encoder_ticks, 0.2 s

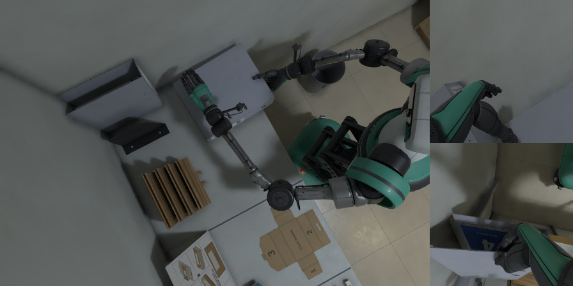R joints 59 24 -56 98 44 -55 -157, 618 62 874, 76 65 -5, -15 10 -98, 0, tips 11 31 125, 20 40 119, 4 45 122, -12 50 120, -28 54 110. L joints 73 46 -56 69 94 -10 -27, 785 256 968, 70 -26 -66, -62 24 -75, 96, tips 15 10 124, 21 -102 126, 4 -103 126, -13 -104 122, -28 -103 103. Torso joints 181. Base. Camera 491 502 2008, 8 -9 -99, -79 -61 -1
2716,2318,1415,3161,2549,1419,258,0,11,31,125,20,40,119,4,45,122,-12,50,120,-28,54,110,2880,2569,1415,2833,3113,1935,1746,96,15,10,124,21,-102,126,4,-103,126,-13,-104,122,-28,-103,103,181,0,0,2048

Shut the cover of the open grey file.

2717,2308,1404,3133,2562,1413,246,0,23,90,89,19,28,111,6,38,117,-12,47,118,-27,50,108,2871,2498,1461,2747,3165,1912,1630,96,15,9,124,21,-103,125,4,-103,126,-13,-104,122,-27,-103,103,181,0,0,2048
